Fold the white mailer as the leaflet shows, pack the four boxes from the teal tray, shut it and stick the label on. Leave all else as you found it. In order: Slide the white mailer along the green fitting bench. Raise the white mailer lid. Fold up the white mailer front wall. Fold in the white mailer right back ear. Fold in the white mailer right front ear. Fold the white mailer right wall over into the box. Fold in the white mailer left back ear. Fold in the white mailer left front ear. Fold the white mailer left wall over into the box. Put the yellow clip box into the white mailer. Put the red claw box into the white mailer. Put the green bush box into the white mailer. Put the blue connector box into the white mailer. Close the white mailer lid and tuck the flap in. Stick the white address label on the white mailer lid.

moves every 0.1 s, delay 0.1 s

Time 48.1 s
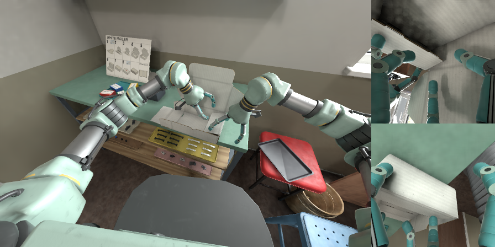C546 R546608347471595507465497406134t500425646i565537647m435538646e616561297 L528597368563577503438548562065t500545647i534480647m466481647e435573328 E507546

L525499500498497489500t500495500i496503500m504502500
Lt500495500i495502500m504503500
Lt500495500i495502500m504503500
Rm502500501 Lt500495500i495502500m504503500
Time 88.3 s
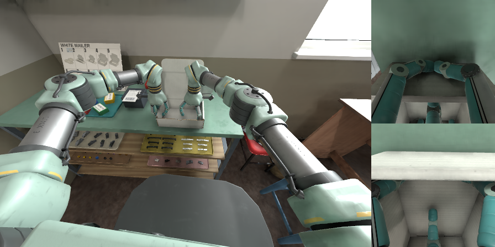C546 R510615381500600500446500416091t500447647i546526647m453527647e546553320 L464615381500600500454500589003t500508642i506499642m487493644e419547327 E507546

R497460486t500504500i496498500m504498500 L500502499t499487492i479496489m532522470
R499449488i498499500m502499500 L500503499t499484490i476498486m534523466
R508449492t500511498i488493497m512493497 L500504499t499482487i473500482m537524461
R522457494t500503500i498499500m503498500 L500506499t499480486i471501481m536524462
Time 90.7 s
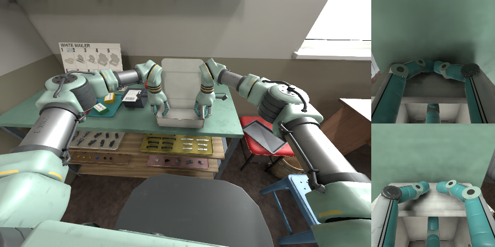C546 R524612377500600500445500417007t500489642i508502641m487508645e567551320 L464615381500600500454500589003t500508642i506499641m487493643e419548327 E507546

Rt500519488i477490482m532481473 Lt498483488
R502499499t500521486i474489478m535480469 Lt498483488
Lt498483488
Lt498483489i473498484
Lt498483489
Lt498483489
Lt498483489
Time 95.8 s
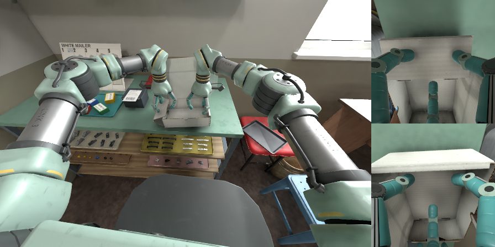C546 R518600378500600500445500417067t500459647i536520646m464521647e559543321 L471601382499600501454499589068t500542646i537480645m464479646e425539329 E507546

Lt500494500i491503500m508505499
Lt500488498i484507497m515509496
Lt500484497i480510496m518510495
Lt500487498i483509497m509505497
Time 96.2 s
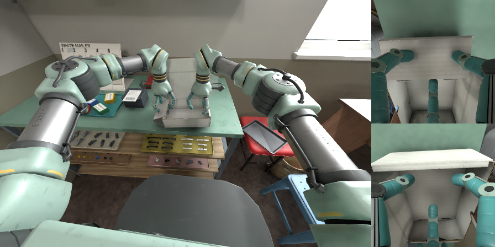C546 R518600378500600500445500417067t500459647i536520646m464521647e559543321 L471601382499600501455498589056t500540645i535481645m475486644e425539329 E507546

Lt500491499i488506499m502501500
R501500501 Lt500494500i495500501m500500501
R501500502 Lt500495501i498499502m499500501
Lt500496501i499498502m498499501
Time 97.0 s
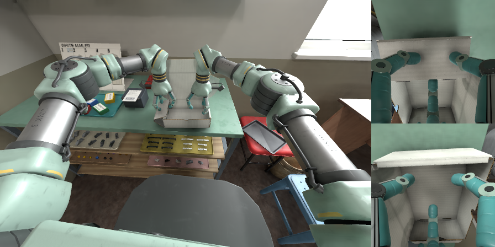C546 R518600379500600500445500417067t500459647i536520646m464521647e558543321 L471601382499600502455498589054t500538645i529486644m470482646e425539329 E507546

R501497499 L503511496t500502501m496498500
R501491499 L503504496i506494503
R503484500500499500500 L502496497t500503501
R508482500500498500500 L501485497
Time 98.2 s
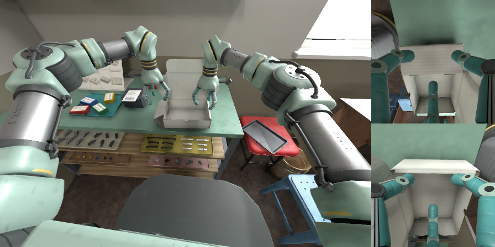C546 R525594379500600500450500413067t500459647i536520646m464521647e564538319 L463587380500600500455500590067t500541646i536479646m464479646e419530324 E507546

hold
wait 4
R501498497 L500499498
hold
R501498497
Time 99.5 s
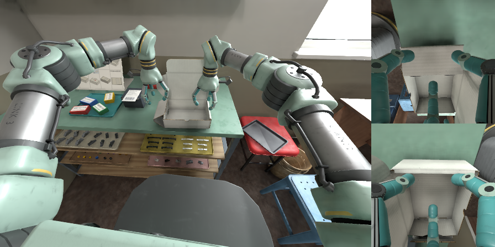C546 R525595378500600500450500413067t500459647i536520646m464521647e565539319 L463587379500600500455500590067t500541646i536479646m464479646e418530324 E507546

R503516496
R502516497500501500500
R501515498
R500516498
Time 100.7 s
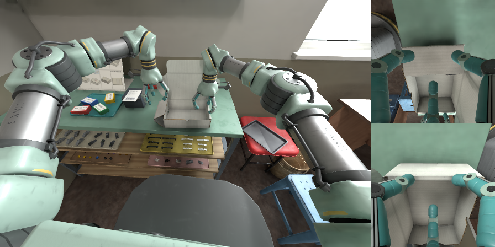C546 R526599379502600501449502414067t500459646i536521645m464521647e565542321 L463587380500600500455500590067t500541646i536479646m464479646e419530326 E507546

hold
R501515498t500499501i501501504 L495505499501499488500t500502500i501499500m499499500
R501512498i501501504 L489510497501498475500t500503500i502499500m497498500
R501509498t500499502 L482515495501497464500
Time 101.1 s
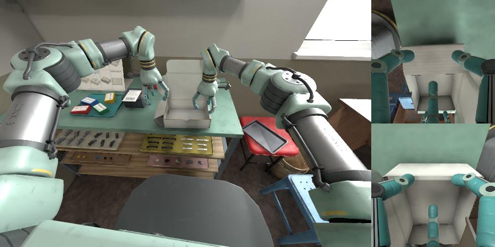C546 R525599379501600500449501414067t500458646i535520646m464521647e564542321 L462588380510599501455504589069t500543646i537479646m463479646e412534324 E507546

R501506498i502501504 L481516494501497460500t500503500i503499500
R501506498t500500501i502502504 L482518494501497459500i502499500
L485522495501498460500
R502507499i503503502 L490531496500499465500
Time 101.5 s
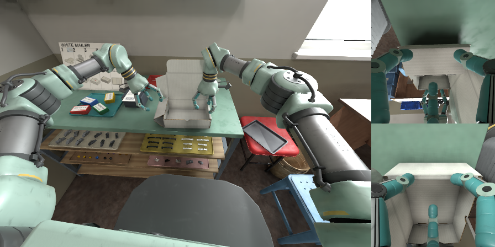C546 R526599378501600499449500414066t500458648i535519648m464521647e565541320 L458594378552585502459523588074t500545646i539478646m461478646e394551314 E507546

L497537498499499471500
Rt500500499i504504501 L508531501499499481500
L518519504
Ri504504501 L525505503500500498500
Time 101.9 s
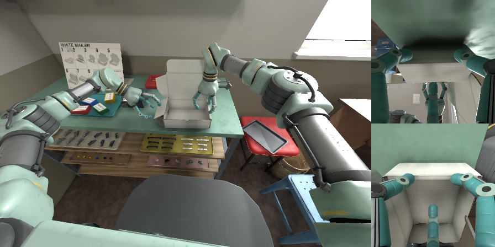C546 R526599378501600499449499414067t500458647i535520647m464521647e565542320 L459604378572569502465533588074t500545646i539478646m461478646e391564311 E507546

Ri504504501 L528498501500500504500
L527495499502499512500
L525494498503499518500
Ri505504501 L524494498504498523500
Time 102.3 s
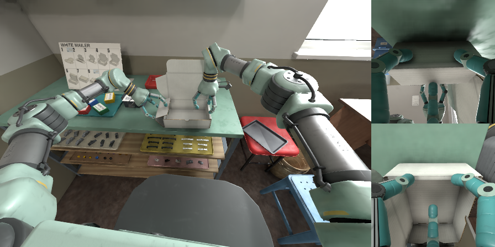C546 R526599378501600499449499414067t500458647i535520647m464521647e565542320 L467604378566575503462529588074t500546646i539478646m461478646e395562314 E507546

R501506498 L523496498504498525500
L521498498503498526500
L519499498503499524500
L514499499502499518500
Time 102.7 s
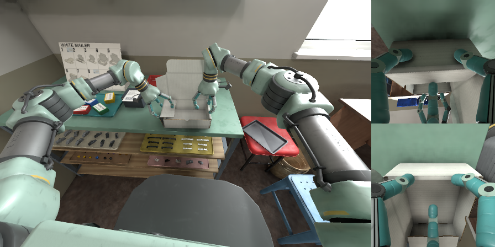C546 R526599378501600499449500414067t500458646i535520646m464521647e565542320 L473603378542590507454514588074t500546646i540478646m461478646e403553320 E507546

hold
Ri506504501 Lt500499501i499499501
hold
hold
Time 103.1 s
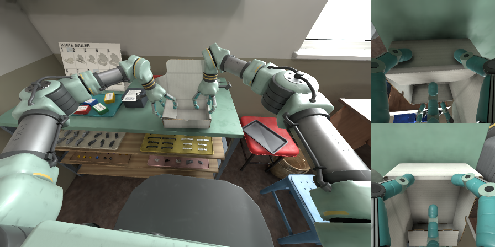C546 R526599378501600500449500414067t500459646i536521646m464521647e565542320 L474603378534594508453509588074t500545647i540478647m461478646e406550322 E507546

Ri506504502 Li499499500
L501501500500500504500
L501505501500500510500i498499500
L499509503500499516500t500500499
L496512505501499519500
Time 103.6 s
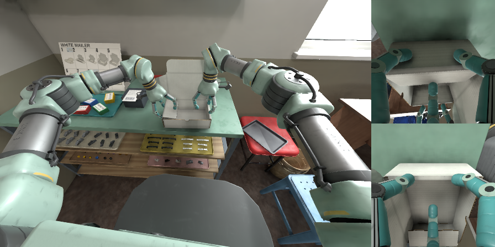C546 R526599378501600500449500414067t500459646i536521646m464521647e566542320 L474605378529595508452507588074t500545647i539477647m461477646e410548323 E507546

L494513506501499518500t500493498i493505498m507504499
L494512506501499515500t500493499i492505498m508505499
Rt500500501i507505502 L495510505500499511500
L497508505500499509500i497502500
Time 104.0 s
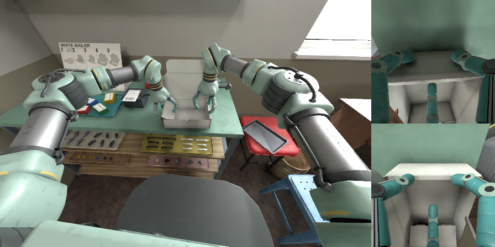C546 R526599378500600500449500414067t500458646i535521646m464521647e565542320 L472609380511599509451497587065t500539646i533481645m463476646e416545326 E507546

L499505504500499508500t500496500i496503500m509507499
L502503504501500507500t500495500i496503500
Rt500499500 L503502503498500506500m507505499
L505501504493500504500t500495499i496502499m506505499
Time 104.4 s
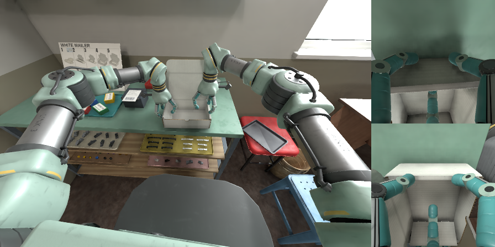C546 R526599378501600500449500414067t500459647i536521646m464521647e565542320 L472611382502600509451493587053t500535646i529483645m470481645e421544328 E507546

L505501503491500502500t500496499i496502499m506505499
Rt500499500 L502502502t500496500
L500505500t500497500i497502500m504504500
Ri508504502 L498507499t500497500i497502500m504504500
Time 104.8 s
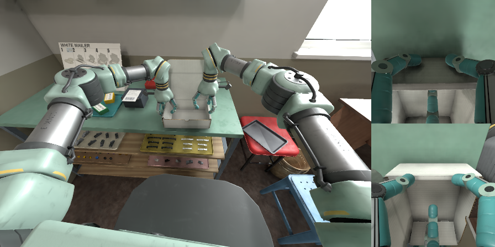C546 R526599378501600500449500414067t500459647i536521646m464521647e565542320 L472612383500600501452499587043t500530645i525485644m474484645e426544329 E507546

L499507499t500497500i497502500m504504500
Rt500499500 Lt500496500i496502500m505504499
Rt500499500 L500502499t500495499i495503499m506504498
Ri508505502 Lt500494499i494503499m507504498
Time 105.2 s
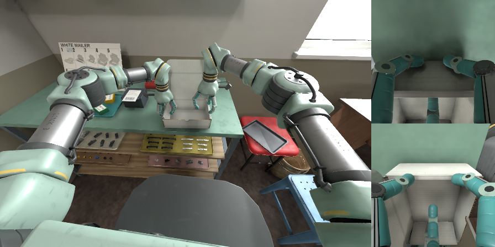C546 R526599378501600500449500414067t500458647i536520646m464521647e565542320 L472614383500600500452500587035t500526645i521488645m478487645e426546329 E507546

Lt500494499i493504498m508505498
Lt500494499i493504498m508505498
Lt500494499i493504498m509506497
Lt500494498i493504497m510506496
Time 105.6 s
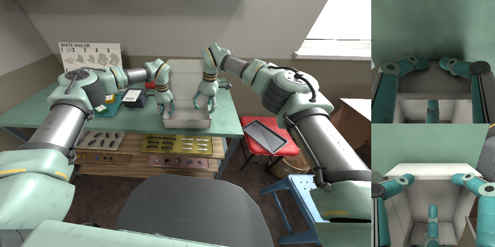C546 R526599378501600499449500414067t500458646i536520646m464521647e565542320 L472614383500600500452500587020t500519644i514492643m483490644e426546329 E507546

Lt500493498i492504497m510506496
Lt500493498i492504497m510506495
R501504498i508506502 Lt500494498i492504497m511506495
R501496498 Lt500493498i491504496m513507494
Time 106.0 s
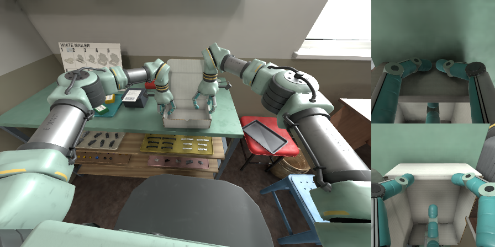C546 R526599378501600499449500414068t500458646i536520646m464521647e565542320 L472614383500600500452500587010t500513643i510496642m487492643e426546329 E507546

R498487497501500501500t500504500i500501502m504498500 L501500499t500492497i490503495m514509492
R487477490503500502500t500508500i494497500m506497500e504494498 Lt500491496i490502495m516510491
R473471483507500503500t500511498i482489495m514492497 L500500498t500490496i488502495m517511490
R461476474513500505500t500522493i469482487m527485489 L500500498t500490495i488502494m518512488
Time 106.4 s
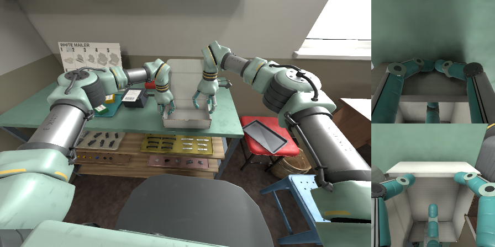C546 R523595376499600501449500414061t500463647i535521648m468519647e567540319 L472615382500600500451500587007t500511643i508498641m488492644e426546329 E507546

R455485470518500508500t500505500i496498499m504498500 L500500498t500489494i487503493m519513487
R452492467522500511500t500507502i498499503m504498503 Lt500489494i486503493m521514486
R449495465525500513500t500497504m495503506 Lt500488493i485503492m522514485
R446496465526500513500t500502501m500500502 Li484503491m523515484
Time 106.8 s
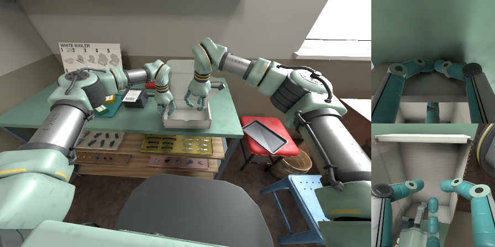C546 R509591368491597521448513416035t500474646i523513645m479512646e574543318 L472615383500600500451500587005t500510643i507498641m488493644e426546329 E507546

R444497466525500513500t500504500i497498500m504498500 Lt500487492i483503490m523515483
R442500477521499511500t500505500i496497500m504497500 Lt500486492m524516482
R441505490515499508500i496497500m504497500e465512506 Li482503489m525516481
R444509504t500504500i496498500m504497500e456509506 Lt500485491i481503488m526517480
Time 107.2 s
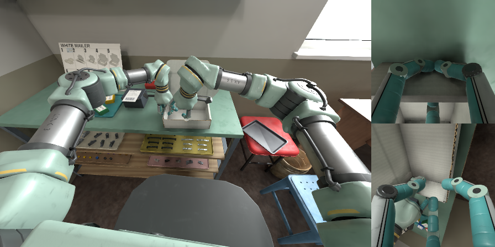C546 R490590360479586546446528421027t500479646i520511647m482510647e569549320 L472615383500600500451500587005t500510643i507499641m488493644e426546329 E507546

R450511512504500503500t500505500i495498500m505497500e455507505 Li480503487m527517479
R463513513i495498500e464507503 Lt499484490i479503487m528518478
R477513510t500504500i496497500m505498500e477506501 Li478503486m528519477
R489509506t500505500i496497500m505497500 Lt499483489i477504485m529519476
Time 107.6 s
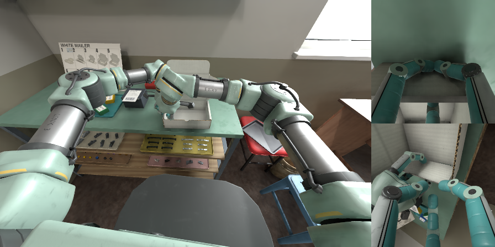C546 R475594363476583550445531422017t500484646i515509647m487507647e557550320 L472615383500600500451500587004t500509643i507498641m488493644e427546329 E507546

Ri496497500m505497500 Li476504484m530520474
R499501500t500505500i495497500m505497500 Lt499482488i476504483m531520473
Rt500505500i495497500m505497500 Lt499482488i475504483m532521472
Rt500505500i495497500m505497500 Lt499481487i474504482m533521470
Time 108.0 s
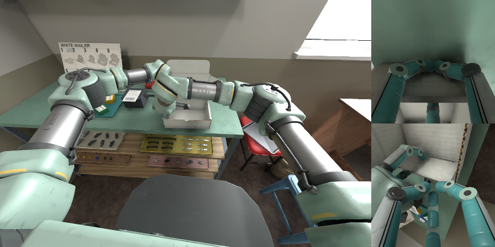C546 R473596364476583550445531422005t500489646i510506647m492504647e556551320 L472615383500600500451500587004t500509642i507499641m488493644e426546329 E507546

Rt500505500i495497499 Lt499481487i474505481m533521469
R501499499t500504499m503498498 Lt499480486i473505480m534522467
R501502499t500512493i485491490m516491489 Lt499480486m535522466
R501505500500501500500t500522486i472484478m529483476 Lt499479485i472505479m536523465
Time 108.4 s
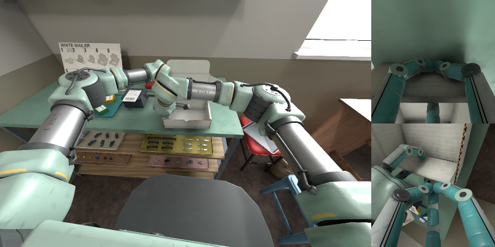C546 R473596364476583550445531422000t500492647i507504647m494504648e556551320 L472615383500600500451500587004t500509642i506499641m488493644e426546329 E507546

R501507500t500531476i463479462m538478460 Lm535522466
R500507500t500531475i462479460m539477458
R500507500 Lt499480486i472504479m534522467
R500506500
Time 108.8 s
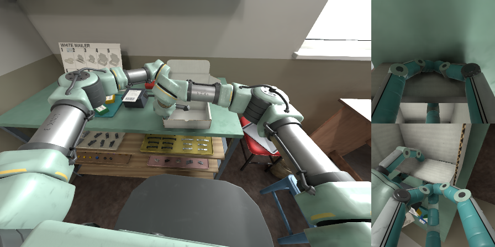C546 R472599365476583550444531423000t500494646i505503646m496503647e555552320 L472615383500600500451500587003t500508642i506499641m488493644e426546329 E507546

R500506500 Lt499484489i475501484m531521472
Lt499487492i479498489m528519476
Rm538478458 Lt499484490i476500486m532521471
Lt499482487i473502482m536523463
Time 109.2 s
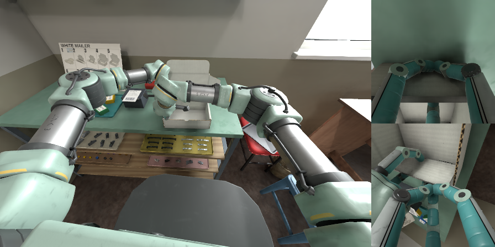C546 R472599365476583550444531423000t500494646i505502645m495503647e555553321 L472615383500600500451500587004t500509643i506499641m487493644e426547330 E507546

Lt499480486i472503480m537523461
Lt499480486i472502480m536523463
R501507501 Lt499481486m534522466
R501509501 Lt499483489i476506483m530519474
R500511502 L501499499t500493496i490502494m514509491
R500513502i464480462e497507500 Lt500501500i501500500m501500500
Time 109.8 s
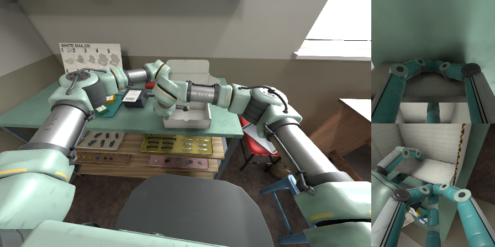C546 R472599365476583550444531423000t500494646i504502645m495502647e555553321 L472615383500600500451499587004t500509643i506499641m487493644e427547330 E507546

R500515503t500531476e498503500 Lt500502500i502499500m499499500
R500515503e498502500 L501499500t500502500i502498501m498498500
R501515503e499504500 Lt500503499i503497500m498498499
Lt500509502i509492503m494496501
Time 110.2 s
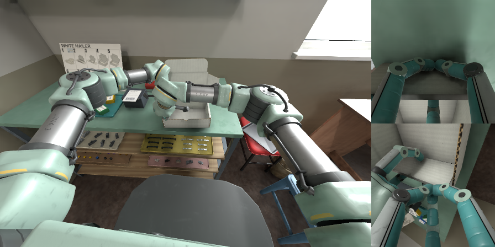C546 R472600366476583551444531423000t500494646i504502644m495502647e555552322 L472615383500600500451499587010t500513643i509499642m485492644e427547330 E507546

Ri465480464 Lt500512503i513489504
Lt500513504i514487505m496497502
Lt500507502i508493503m498498501
Lt500502501i502498501m499499501
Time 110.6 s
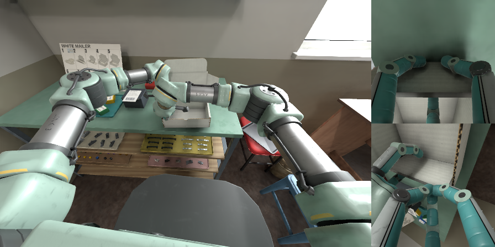C546 R472600366476583551444531423000t500494646i503502644m494502647e554551322 L472615384500600500451499587035t500526647i523486646m479488646e427547331 E507546

L500499500t500499500
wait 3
L499500501
hold
L499501501
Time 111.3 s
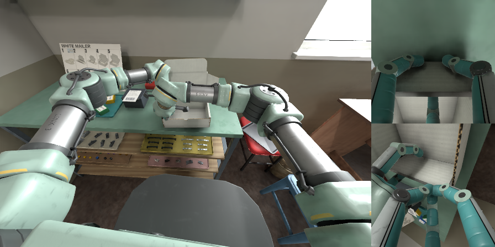C546 R472600366476583551444531423000t500494646i503502644m494502647e554551322 L472615384500600501451499587034t500525647i522487646m479488646e427547331 E507546

hold
hold
hold
R501503500
